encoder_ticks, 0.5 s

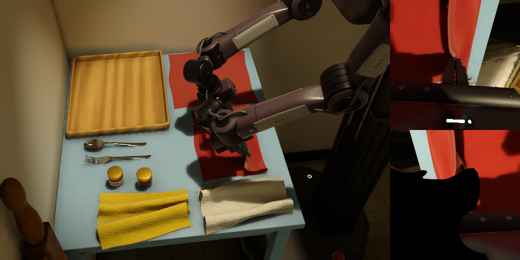R joints 7 -9 -2 58 -43 -98 -40, 320 -83 43, -51 0 -86, 86 0 -51, 2. L joints 8 -9 -4 54 -53 -95 -29, 304 72 33, -51 0 -86, -86 0 51, 2. Torso joints 943. Base. Camera 546 841 1039, -8 -65 -75, -99 12 0
2130,1944,2021,2708,1558,928,1597,2,2140,1951,2004,2662,1448,962,1718,2,943,0,0,2048

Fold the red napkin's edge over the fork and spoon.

2214,1947,2035,2564,1543,943,1610,4,2208,1949,2015,2544,1470,973,1696,3,943,0,0,2048
